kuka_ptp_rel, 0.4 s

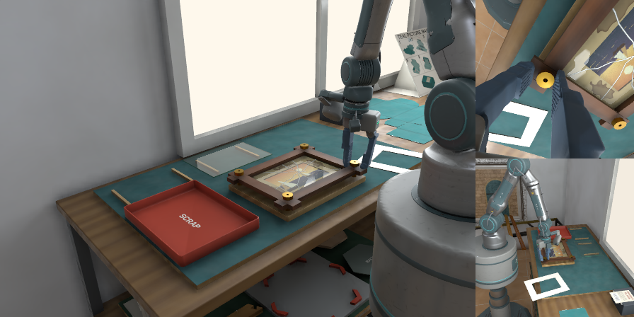R joints 8 24 139 8 15 42, 390 -40 72, 5 3 -100, 85 53 6, 32. Torso joints 227. Base. Camera -416 672 557, 83 -39 -40, -45 -89 -6

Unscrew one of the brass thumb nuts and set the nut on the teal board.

PTP_REL {A1 0.14, A2 0.05, A3 -0.04, A4 -10.05, A5 -0.45, A6 56.19}
